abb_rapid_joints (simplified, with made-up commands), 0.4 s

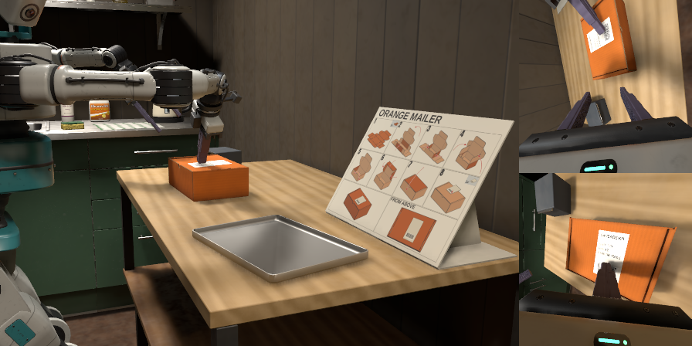R joints 89 34 -89 84 104 -64 53, 553 -55 923, 11 49 -86, -8 -86 -50, 0. L joints 111 56 -101 116 83 -57 -41, 538 157 1016, 54 -32 -78, -78 17 -60, 70. Torso joints 321. Base. Camera -114 -1413 1169, 53 83 -19, 84 -54 0
T_ROB_R: MoveAbsJ [89.2,34.2,-88.6,84.3,104.3,-64.5,52.8], v10, fine, tool0;
T_ROB_R: g_MoveTo 0.0;
T_ROB_L: MoveAbsJ [111.4,55.7,-101.4,116.0,82.8,-57.4,-40.7], v10, fine, tool0;
T_ROB_L: g_MoveTo 70.1;
Set_torso [321.3];
Set_base [0.0,0.0,0.0];

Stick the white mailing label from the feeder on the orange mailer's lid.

T_ROB_R: MoveAbsJ [88.1,35.8,-89.1,88.5,102.5,-62.8,55.3], v50, fine, tool0;
T_ROB_L: MoveAbsJ [111.4,55.7,-101.4,115.9,82.8,-57.4,-40.8], v10, fine, tool0;
Set_base [-0.1,-0.1,0.0];
